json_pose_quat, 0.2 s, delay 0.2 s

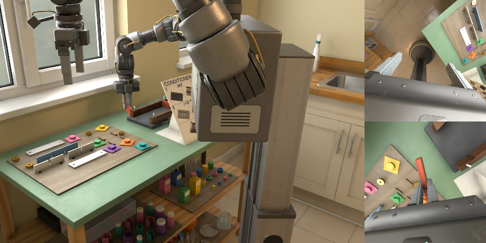R 406 -604 128, 0 0 -100, -93 -38 0, 11. L 456 34 451, 0 0 -100, 0 -100 0, 110. Base. Camera 195 936 693, -3 -92 -38, -100 2 2
{"right": {"position": [0.406, -0.604, 0.128], "rotation": [0.001, 0.829, -0.559, -0.001], "gripper": 0.011}, "left": {"position": [0.456, 0.034, 0.451], "rotation": [0.000, -1.000, 0.000, 0.000], "gripper": 0.110}, "base": [0.000, 0.000, 0.000]}

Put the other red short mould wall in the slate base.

{"right": {"position": [0.345, -0.691, 0.131], "rotation": [0.000, 0.919, -0.395, -0.002], "gripper": 0.000}, "left": {"position": [0.456, 0.035, 0.451]}}
